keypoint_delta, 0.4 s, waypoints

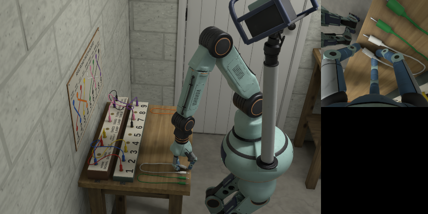R 106 1223 1286, -1 100 0, -100 -1 10, 30, tips 0 -45 146, 10 6 147, -10 6 147. Base. Camera 1239, 1 57 82, 100 -2 0

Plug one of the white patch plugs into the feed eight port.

R500500500479500502520501498t500503500i494496498m505497499 B500500500
